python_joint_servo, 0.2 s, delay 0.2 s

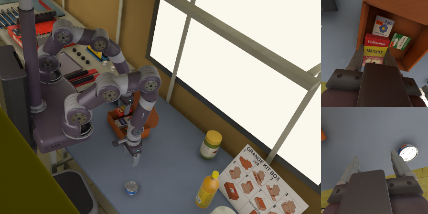R joints 18 45 18 128 -4 -11 -15, 305 -264 98, 1 1 -100, 2 -100 -1, 79. L joints -20 26 62 63 0 29 27, 426 52 109, -1 0 -100, 11 -99 0, 50. Torso joints 725. Base. Camera -300 -1107 1358, 49 58 -65, 84 -52 17
right.servo_j([0.309, 0.792, 0.314, 2.226, -0.072, -0.199, -0.260])
right.gripper.move(0.079)
left.servo_j([-0.357, 0.460, 1.087, 1.092, 0.001, 0.508, 0.471])
left.gripper.move(0.050)
torso.move(0.725)
base.move(0.000, 0.000, 0.000)

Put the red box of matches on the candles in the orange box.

right.servo_j([0.706, 0.793, 0.324, 2.188, -0.009, -0.178, -0.719])
right.gripper.move(0.082)
left.servo_j([-0.382, 0.504, 1.055, 1.049, 0.004, 0.530, 0.406])
left.gripper.move(0.045)
